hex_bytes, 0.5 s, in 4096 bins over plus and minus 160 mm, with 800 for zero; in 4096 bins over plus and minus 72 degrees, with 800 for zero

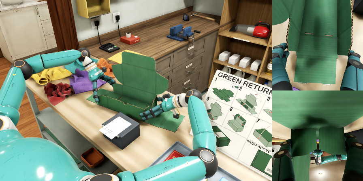R 57 656 842, -74 53 42, -49 1 -87, 126, tips 0 -77 144, 12 76 145, -12 77 144. L -172 656 979, 47 84 -28, -47 -3 -88, 126, tips 0 86 139, 12 -85 140, -12 -85 140. Base. Camera 1555, -1 55 83, 100 2 0

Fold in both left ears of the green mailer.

80080080080080080008F8007A47E98008847E88008497E782F7FC84380082F7F200080080080080080D80D80081480E800800800
